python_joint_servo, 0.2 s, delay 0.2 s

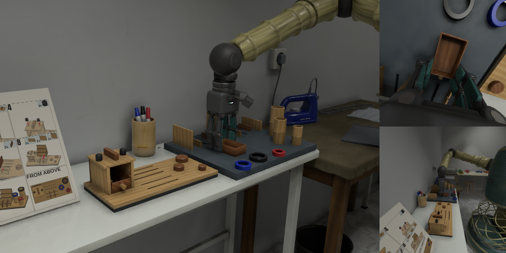R joints 109 32 63 115 -82 -68 -100, 640 -37 40, 1 0 -100, 4 100 0, 46. Torso joints 412. Camera 21 766 377, 65 -71 -28, -73 -68 2
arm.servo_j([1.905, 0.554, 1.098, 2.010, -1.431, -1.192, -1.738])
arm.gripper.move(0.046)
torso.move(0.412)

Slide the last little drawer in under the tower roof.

arm.servo_j([1.924, 0.556, 1.104, 2.012, -1.409, -1.202, -1.744])
arm.gripper.move(0.036)
